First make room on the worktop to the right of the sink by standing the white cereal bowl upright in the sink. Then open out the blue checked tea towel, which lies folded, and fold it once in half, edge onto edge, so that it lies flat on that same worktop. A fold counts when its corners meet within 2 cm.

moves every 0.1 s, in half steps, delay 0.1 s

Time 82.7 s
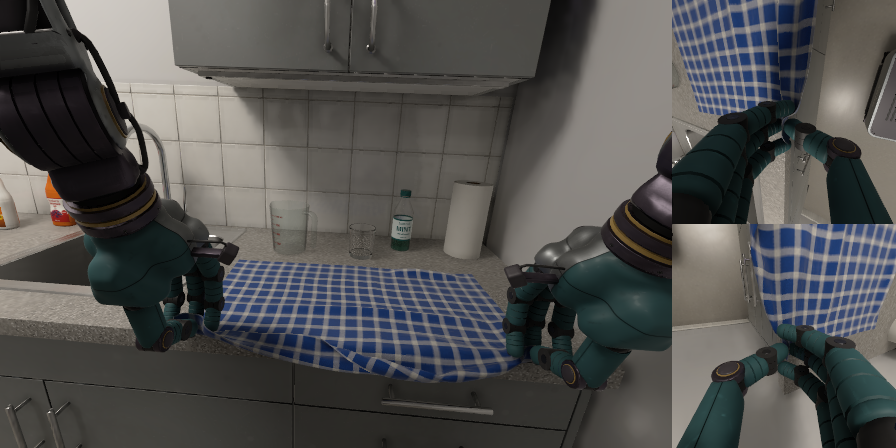C517 R591579349503590543506457590000t500493729i537501730m500519736r463500730e558408254 L445579359503590544494544410000t500514730i537505730m500488737r463502730e411395300

R497478482498500501500 L497490488498500501500
R496472476 L496486484496500500500
R495472474496500500500 L496484484
R498476475496500500500 L495486487496500500500
R497478482 L497490488
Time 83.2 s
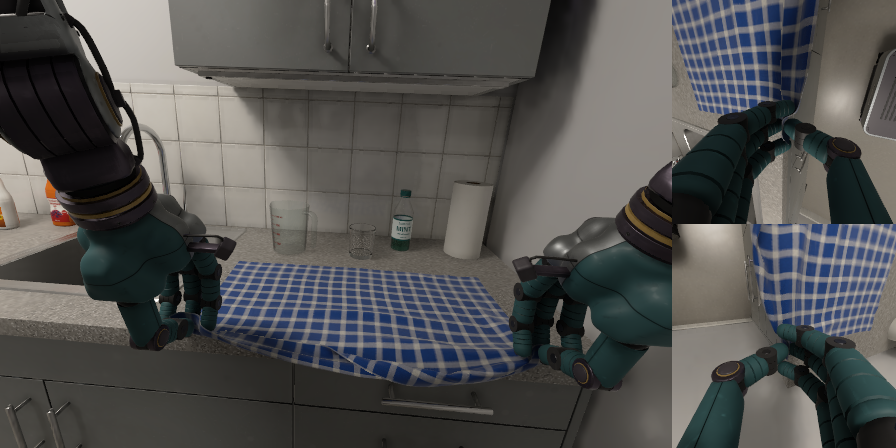C517 R590574343503591541506458591000t500493729i537501730m500519736r463500730e555403252 L445577356503591541494542409000t500514730i537505730m500488737r463502730e410392298

R500486489498500501500
R498494494 L498496494
hold
R497496499
hold
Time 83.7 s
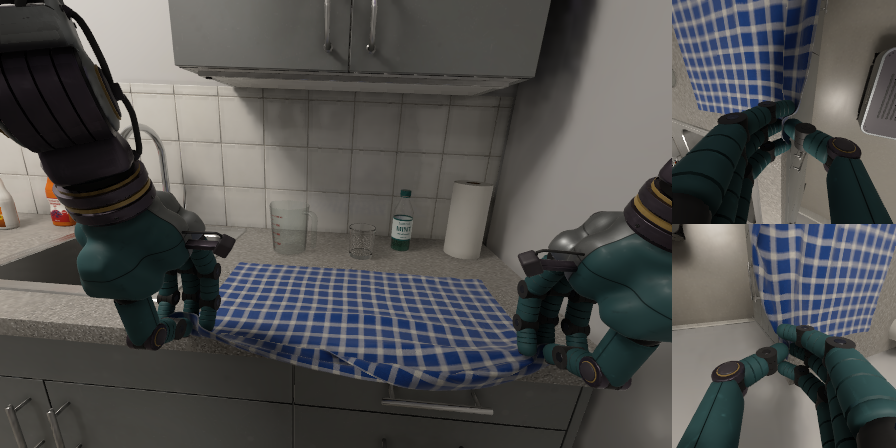C517 R590573342503591541507459591000t500493729i537501730m500519736r463500730e554401252 L445576355503591541494541409000t500514730i537505730m500488737r463502730e411391297

hold
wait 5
R498498496t500508495i500504501m500485494r500505501 L497500497t500488494i500496501m500513494r500496501
R498500496t500487501i500521504m500504498r500521505 L496502495t500508499i500475505m500492498r500480504
R498502496t500471503i500537505m500516498r500538505 L496502495t500530501i500454505m500474499r500458505
R497500497t500462504i500543504m500525499r500543504 L498502494i500461503m500466499r500464503
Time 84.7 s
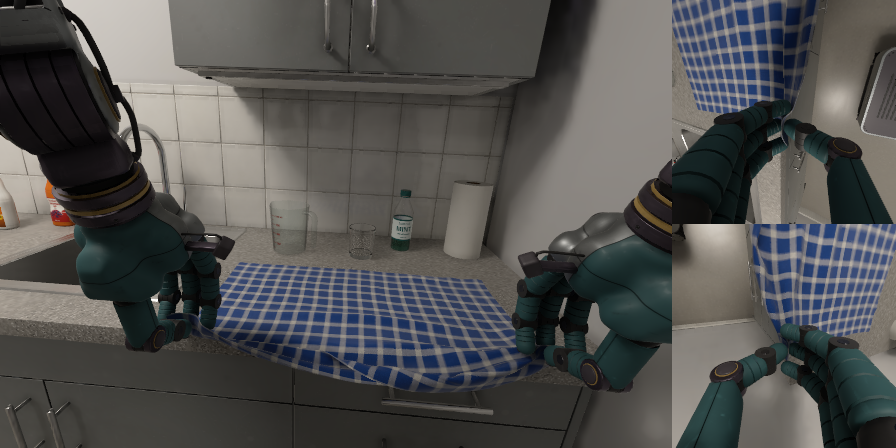C517 R590574342503591541507459591010t500484729i537518733m500522734r463518734e555402252 L444577355503591541494541409011t500521730i537484734m500481735r463484734e411392297

R496500495t500469503i500531501m500522500r500531501 Lt500529502
R496500495t500476501i500517500m500519500r500517500 L498502494t500519501i500482500m500482499r500481500
R498502494 L498502494i500487500
R498502496 L498502494
R498498496m500502500 L498498494
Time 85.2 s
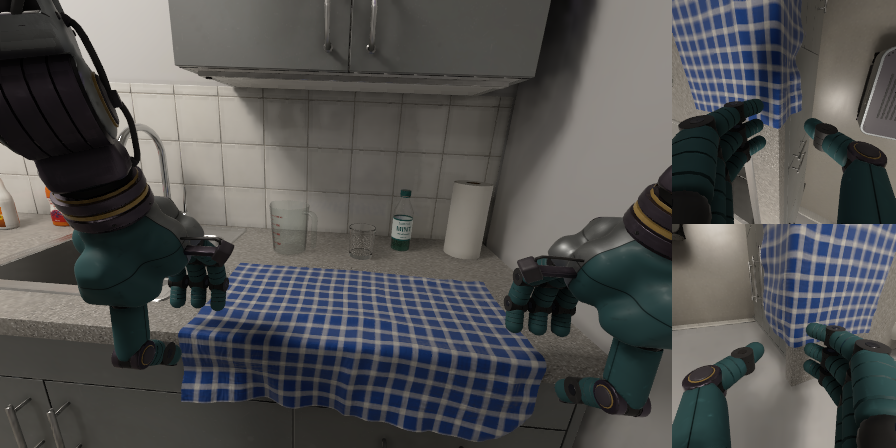C517 R590575341503591541507459591073t500448732i537549735m500550735r463550735e555403252 L445578354503591541494541409073t500552732i537451735m500450735r463451735e410393298

R497492497 L497492493
R496476495 L497476493
R497462497 L498460494e513474464
R499446503 L498444501
R498444512498500501500 L499442507498500501500
